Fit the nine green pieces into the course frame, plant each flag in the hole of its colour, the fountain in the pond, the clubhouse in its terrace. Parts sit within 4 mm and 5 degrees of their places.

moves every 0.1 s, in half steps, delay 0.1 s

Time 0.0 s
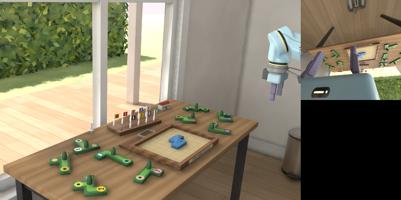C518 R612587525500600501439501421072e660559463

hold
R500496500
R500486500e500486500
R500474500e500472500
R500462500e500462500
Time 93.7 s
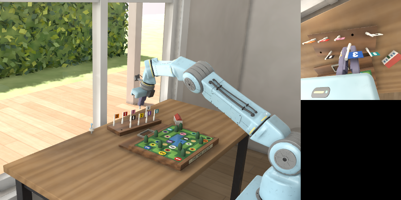C518 R498632629477595523568499573006e550573547

R526502415501494497500
R530504407501494497500
R536504395501492497500
R538504390501492497500
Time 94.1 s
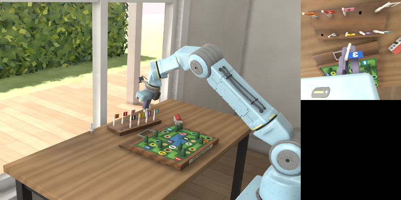C518 R504631611477595523565497576006e552555531

R537506388500492496500e535436430
R535508389500492496500
R536510391501492497500
R532528397501492497500
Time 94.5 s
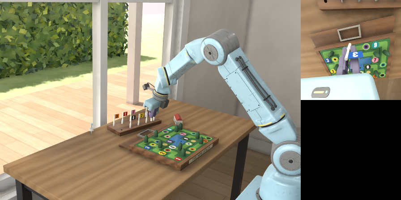C518 R511632586477595523559495580006e559541515

R529546411501492497500
R519558444
R509552476
R502534495
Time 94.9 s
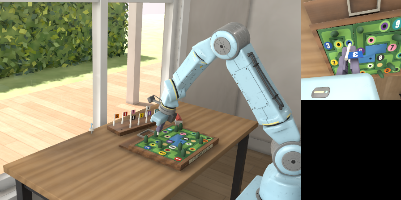C518 R517640568477595523555493583006e563536508

hold
hold
hold
R499504498
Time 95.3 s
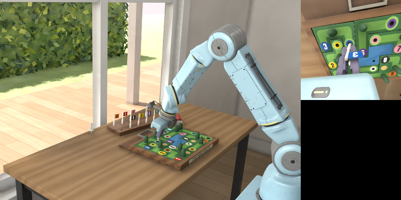C518 R517645567477595522555494583006e562537509

R499506498
R499506498
R500506500
R500510500
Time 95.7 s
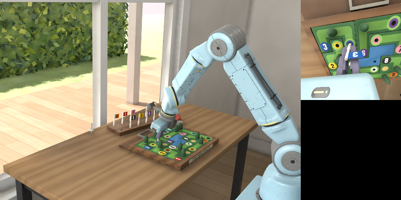C518 R517646567477595522555494583006e561538510

R500510500
hold
hold
R498500501
hold
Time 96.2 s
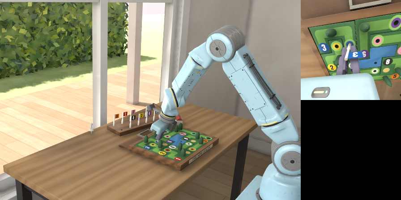C518 R517647567477595522555494583006e561538510

R500502500
R502504499
R500508500
R500510500
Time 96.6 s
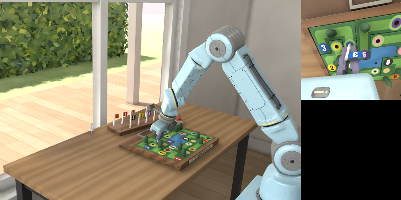C518 R517648567477595522555494583006e560539511

R500510500503502501511
R500506500
R499502498500500500500
hold
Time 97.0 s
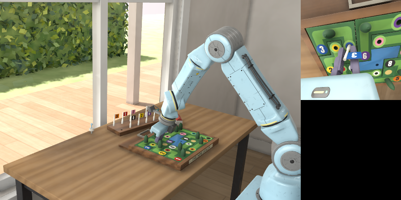C518 R517650567477594523556493583017e560539511

hold
R501500502
R502500504
R503500503
